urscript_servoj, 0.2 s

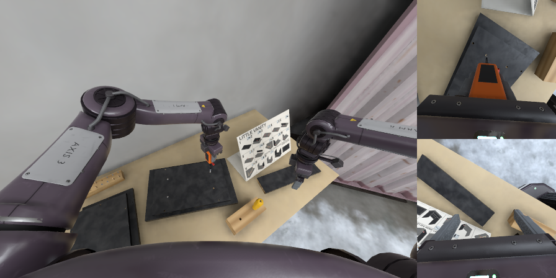R joints 111 65 -131 108 -75 -3 67, 403 -385 1003, -8 -16 -98, -90 44 0, 110. L joints 93 1 -115 70 -69 12 -75, 512 -11 982, -2 2 -100, -82 -58 0, 42. Torso joints 862. Base. Head 0 50. Camera 135 -3 1569, 64 0 -77, 0 -100 0
servoj([1.9293, 1.1315, -2.2891, 1.8814, -1.3156, -0.0507, 1.1619]) # right
rq_move(0) # right
servoj([1.6251, 0.0222, -2.0079, 1.2223, -1.2001, 0.2021, -1.3063]) # left
rq_move(158) # left
set_torso([0.862])
set_base([0.000, 0.000, 0.0000])
set_head([-0.0015, 0.8714])

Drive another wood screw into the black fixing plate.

servoj([1.6180, 0.0218, -2.0124, 1.2176, -1.1936, 0.1972, -1.3088]) # left
rq_move(181) # left
set_base([0.000, 0.000, -0.0004])
